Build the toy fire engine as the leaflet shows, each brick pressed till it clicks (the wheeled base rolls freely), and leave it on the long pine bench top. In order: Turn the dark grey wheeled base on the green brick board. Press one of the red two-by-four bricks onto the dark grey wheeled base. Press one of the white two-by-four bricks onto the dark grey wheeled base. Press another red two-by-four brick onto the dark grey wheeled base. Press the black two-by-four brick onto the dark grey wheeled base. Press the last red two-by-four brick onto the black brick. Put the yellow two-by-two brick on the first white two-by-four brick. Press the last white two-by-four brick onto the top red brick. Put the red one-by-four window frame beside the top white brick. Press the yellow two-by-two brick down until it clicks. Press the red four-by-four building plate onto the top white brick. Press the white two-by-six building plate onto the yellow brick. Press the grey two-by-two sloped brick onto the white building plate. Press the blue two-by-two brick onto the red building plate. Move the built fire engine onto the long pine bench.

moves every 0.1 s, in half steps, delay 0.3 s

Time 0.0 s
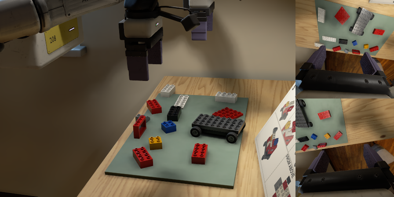C522 R496570453500600500472500404094e424536415 L533571525500600500472500404094e529536606

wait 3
Re500494500 L500502500e500496500
R500502500e500490498 Le500494500
Re500488498 Le502492501
hold
Re498486499 Le502490501
Re498482499 Le502488501
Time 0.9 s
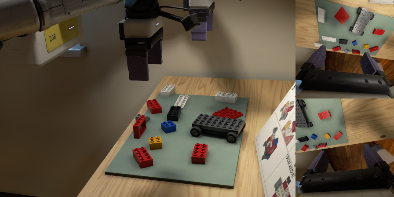C522 R496570453500600500472500404094e424535415 L533571525500600500472500404094e529535606

Re498476499 Le502482501
Re498478499 Le502486501
Re500476498 Le502484501
Re500474498 Le500484502
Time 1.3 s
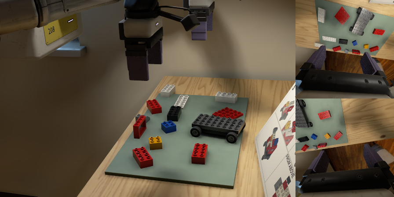C522 R496570453500600500472500404094e424532414 L533571525500600500472500404094e530533606

Re500472498 L500502500e500482502
Re500472498 Le500480502
Re500470498 Le502478501
R500502500e502470500 Le500480500
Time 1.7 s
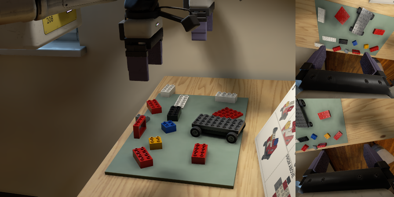C522 R496570453500600500472500404094e424527414 L533571525500600500472500404094e530530607

Re502468500 Le500480500
Re502468500 Le500478500
Re502468500 Le500478500
Re502474500 Le500482498
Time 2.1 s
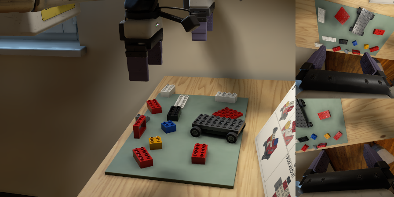C522 R496570453500600500472500404094e424521414 L533571525500600500472500404094e530526607

Re502476500 Le498482499
Re504472501 Le498482499
Re504468501 Le498480499
R500500500e504468501 Le498478499
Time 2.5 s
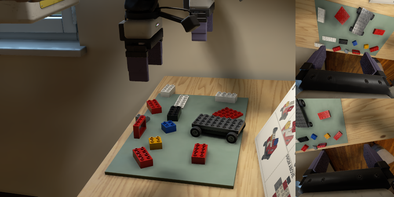C522 R496570453500600500472500404094e424514414 L533572525500600500472500404094e530522607

Re506470500 Le498478499
Re504472501 Le498482499
Re504476501 L500498500e498482499
R500498500e504476501 Le498482499
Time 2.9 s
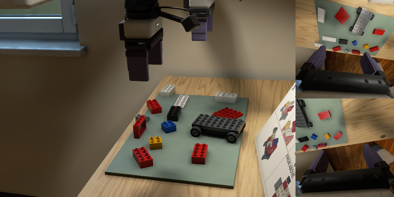C522 R496570453500600500472500404094e425508414 L533571525500600500472500404094e530517606

Re505478503 Le498484499
Re505478503 Le496486499
Re504482501 Le497486497
Re502486501 Le498490499
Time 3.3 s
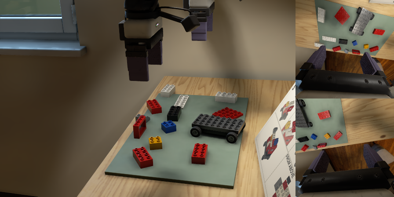C522 R496570453500600500472500404094e427503414 L533571525500600500472500404094e529513606

hold
Re502490501 L500496500e498492500
R500498500
hold
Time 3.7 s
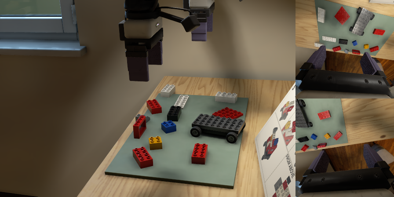C522 R496570453500600500472500404094e428499415 L533571525500600500472500404094e528511605

hold
hold
hold
hold
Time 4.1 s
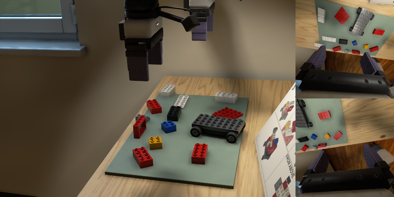C522 R496570453500600500472500404094e428498415 L533571525500600500472500404094e528510605

hold
B503500494
B512500479
B522500461
B530501447
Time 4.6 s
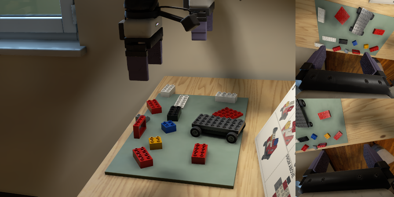C522 R496570453500600500472500404094e428498415 L533571525500600500472500404094e528510605

B532502444
B528503450
B519503466
B508501485
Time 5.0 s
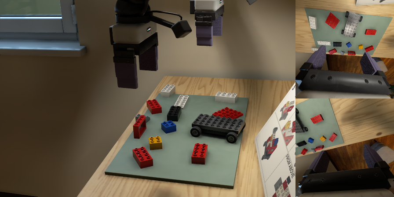C522 R491570440500600500461500408094e421498412 L537571508500600500461500408094e539510592

hold
hold
hold
hold
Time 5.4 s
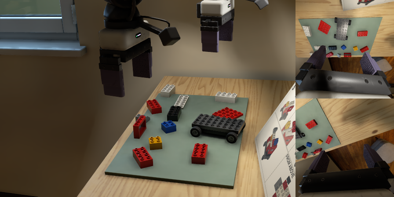C522 R487570433500600500453500412094e413498410 L539571496500600500453500412094e550510576

hold
hold
L500506500500500500486
L503534503
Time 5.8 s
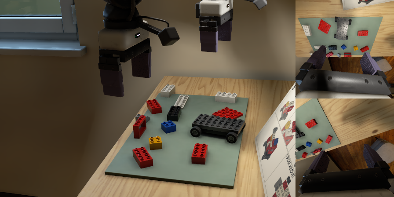C522 R487570433500600500453500412094e413498410 L538571497500600500453500412094e549510577

L503570505
L502606510500498500500
L503628512e479566497
L505636513500498500500e473568492
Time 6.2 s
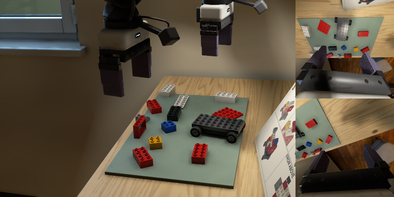C522 R487570433500600500453500412094e413498410 L539576497500600500453500412086e549511577

L507632511e468568489
L504612509e468560489
L504584507e475544492
L503544505
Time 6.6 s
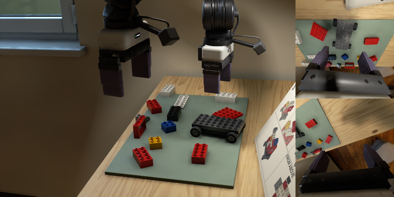C522 R487570433500600500453500412094e413498410 L540602500500600501455500411080e545525576

L502514501500498498500
hold
hold
L500524498
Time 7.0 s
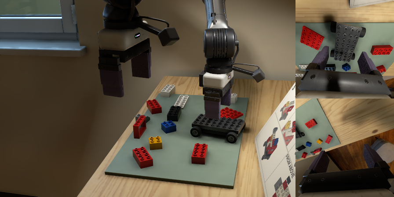C522 R487570433500600500453500412094e413498410 L540617501500600501455500411080e539534574

L500548500
L498558500
L498546500498500500500
L500526500
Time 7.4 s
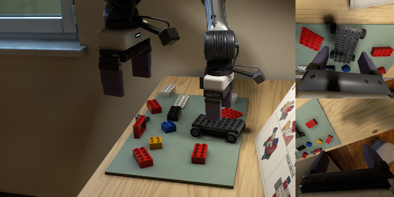C522 R487570433500600500453500412094e413498410 L541620501500600500455501411080e539535573

hold
hold
L500500500500500500470
L500500500
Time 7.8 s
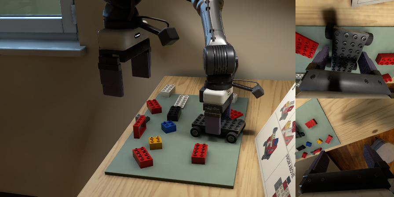C522 R487570433500600500453500412094e413498410 L540628501500600500455500411080e534541572

hold
hold
hold
hold
hold
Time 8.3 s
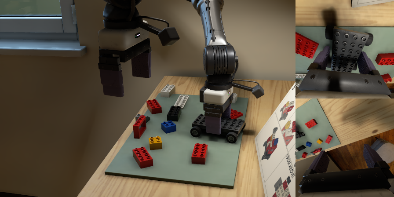C522 R487570433500600500453500412094e413498410 L541628501500600500455500411071e534541572

hold
L496476499500504500500
L491458498500514500500
L489462497500542500500e519470503
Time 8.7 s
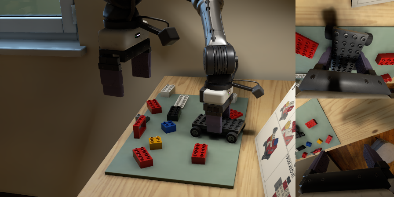C522 R487570433500600500453500412094e413498410 L541628501500600500455500411063e534541572

L483482496500568500500e511476493
L476496496500580500500
L474500496500582500500
L474500496502582500500
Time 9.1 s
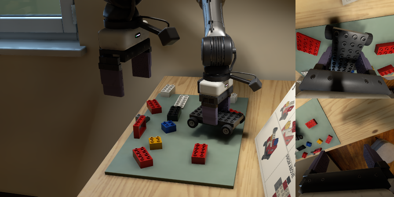C522 R487570433500600500453500412094e413498410 L539622501500600500438500422063e537537573

L474498496502582500500
L474500496500582500500e501488487
L476504496500580500500e498490486
L481512497500566500500e494498485
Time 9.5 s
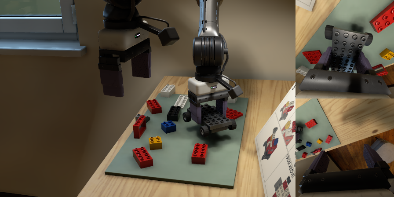C522 R487570433500600500453500412094e413498410 L533621500500600500405500470063e538535571

L483520498500546500500e491506488
L492516500500522500500
L498506500500508500500
hold
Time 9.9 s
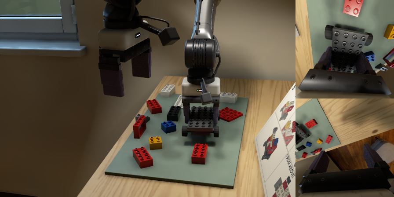C522 R487570433500600500453500412094e413498410 L528623499500600500402500522063e537534568

hold
L500508498
L500514498
L500516498
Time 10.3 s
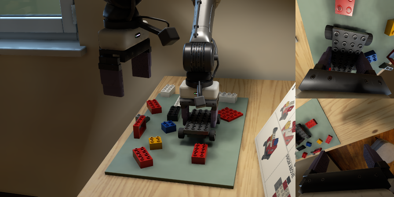C522 R487570433500600500453500412094e413498410 L528625499500600500404500528063e536534567

L500510500
L500508500
L500506500500500502517
hold
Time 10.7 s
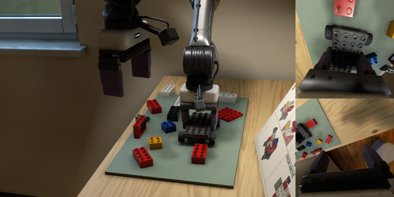C522 R487570433500600500453500412094e413498410 L528627499500600500404500528063e535536567

hold
hold
hold
hold
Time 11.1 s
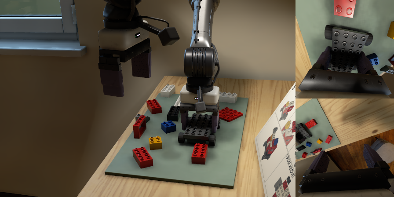C522 R487570433500600500453500412094e413498410 L528628499499600500404499528072e534537566

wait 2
R517524516500496500477
R536550536500494500500 L500496500
R554574556500490500500 L499472504
R564584564500488500500 L493450512
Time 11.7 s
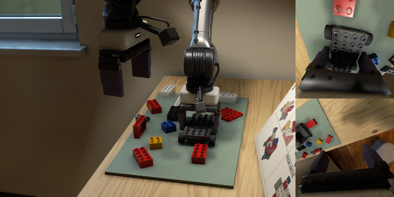C522 R487570433500600500453500412094e413498410 L528628499499600500404499528080e534537567

R569590569500486500500 L465452542500504498500
R569592569500488498500e600554543 L434470573500508500500e538474552
R566594572500488498500e595554550 L417486594500510500500e531486556
R567594570500486500500e591560559 L413494596500510500500e522496554
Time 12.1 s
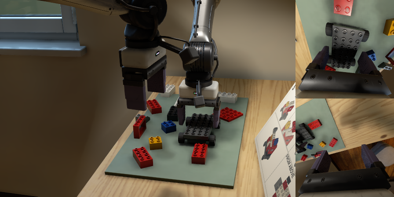C522 R495581441500600500458500409084e429505413 L527624499499600500404499528080e537534568

R569592567500486500500e588562568 L413496596500510502500
R566588566500488498500 L417496594500510502500
R556574556500490498500 L429498578502508501500
R539554542500492500500 L448500555502506500500
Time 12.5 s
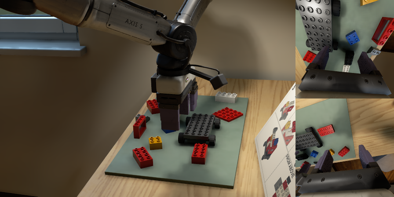C522 R512603458499600500468500405071e449518423 L512618517501600499406501534080e544530580

R521528519 L472500528500504500500
hold
R501500498500500498500
hold
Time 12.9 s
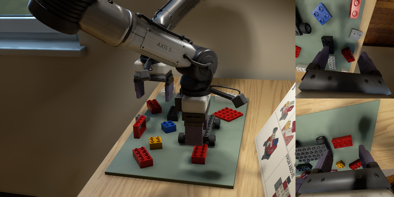C522 R523619470499600500475500403071e463529437 L498618533500600500408500540080e545533587

R500504498
R500524498
R501546496
R500554498
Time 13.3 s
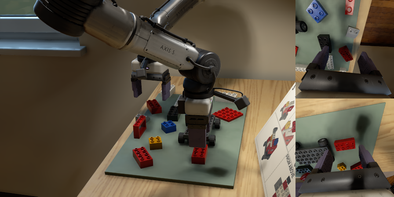C522 R524620470500600500476500403071e463530438 L497618534500600500408500540080e545533588

R500546502
R500528500
hold
hold
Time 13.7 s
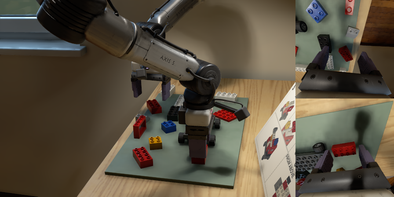C522 R524628470500600500476500403071e464535442 L496618534500600500408500540080e545533588

R500498500500500500479
hold
R500500500
hold
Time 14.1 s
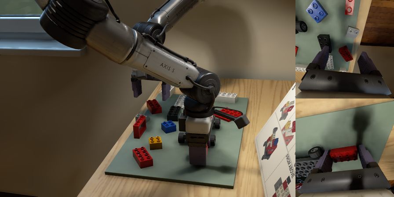C522 R525631470500600500476500403071e464537443 L497618534500600500408500540080e545533588

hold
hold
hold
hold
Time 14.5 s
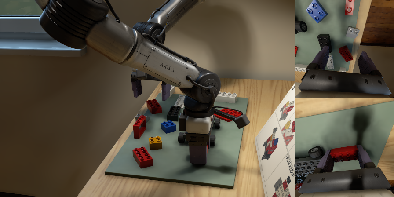C522 R525631470500600500476500403063e464537443 L497618534500600500408500540080e545533588

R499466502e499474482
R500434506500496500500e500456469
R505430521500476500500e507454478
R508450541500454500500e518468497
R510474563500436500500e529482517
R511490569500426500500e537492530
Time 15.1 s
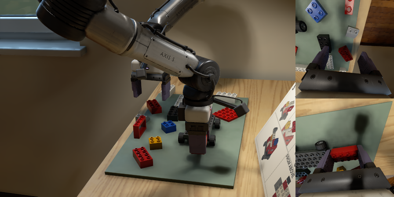C522 R524623471500600500479500402063e464532440 L496618534500600500408500540080e545533588

R512498571500422500500e536496536
R512500571500422500500e537498540
R511500574500422500500e538500544
R511500574500422500500e536500544
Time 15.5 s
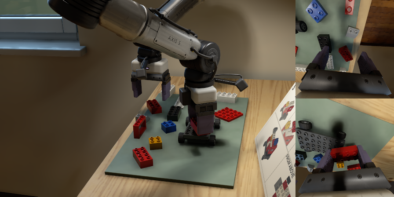C522 R527618483501600500526500403063e469528442 L496618534500600500408500540080e545533588

R513500575500422500500e538500550
R513502575500424500500e537500555
R512510563500436500500
R507516544500450500500
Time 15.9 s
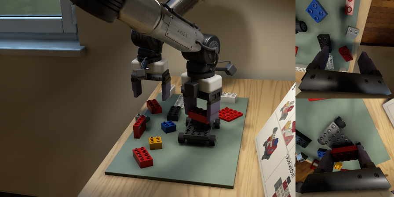C522 R529618499500600500574500433063e477528451 L496618534500600500408500540080e545533588

R502514522500470500500
hold
R500500500
hold
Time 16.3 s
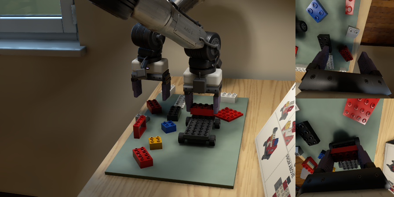C522 R531620510500600500595500470063e483529461 L497618534500600500408500540080e545533588

hold
R501504498
R501510498
R500512498
R500508500
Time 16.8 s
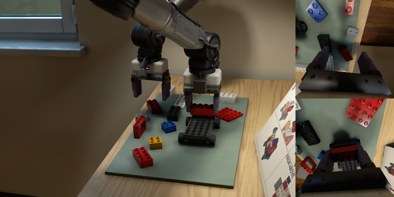C522 R531620511500600500596500472063e483529462 L496618534500600500408500540080e545533588

R500504500
hold
hold
R499506496
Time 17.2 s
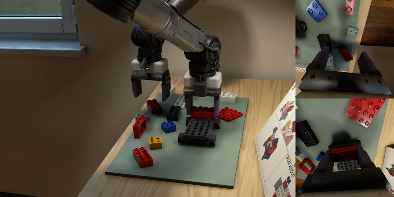C522 R531622510500600500596500472063e483530463 L496618534500600500408500540080e545533588

R499510494
R499514494498500500500
R499518494
R499522494
